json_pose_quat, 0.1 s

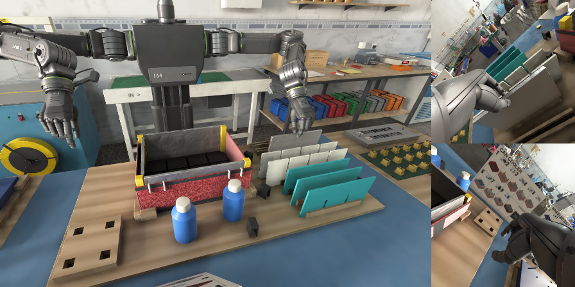R 494 -295 208, 0 0 -100, 100 -1 0, 21, tips 12 16 104, 13 63 105, 5 37 62, -8 34 55, -18 33 50. L 519 352 145, 5 0 -100, -100 -4 -5, 0, tips 12 -33 104, 13 -48 105, 6 -37 58, -8 -34 53, -17 -33 47. Base. Camera 1034 -86 482, -82 25 -52, 28 96 1
{"right": {"position": [0.494, -0.295, 0.208], "rotation": [0.000, -0.709, -0.705, 0.002], "gripper": 0.021, "thumb": [0.012, 0.016, 0.104], "index": [0.013, 0.063, 0.105], "middle": [0.005, 0.037, 0.062], "ring": [-0.008, 0.034, 0.055], "little": [-0.018, 0.033, 0.050]}, "left": {"position": [0.519, 0.352, 0.145], "rotation": [0.014, -0.720, 0.694, -0.018], "gripper": 0.000, "thumb": [0.012, -0.033, 0.104], "index": [0.013, -0.048, 0.105], "middle": [0.006, -0.037, 0.058], "ring": [-0.008, -0.034, 0.053], "little": [-0.017, -0.033, 0.047]}, "base": [0.000, 0.000, 0.000]}

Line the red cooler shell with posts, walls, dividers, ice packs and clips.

{"right": {"middle": [0.005, 0.037, 0.061], "little": [-0.017, 0.033, 0.049]}, "left": {"position": [0.519, 0.352, 0.196], "rotation": [0.014, -0.719, 0.695, -0.017], "thumb": [0.014, -0.047, 0.099], "index": [0.015, -0.037, 0.100], "middle": [0.005, -0.037, 0.057], "ring": [-0.008, -0.034, 0.051], "little": [-0.017, -0.033, 0.046]}}
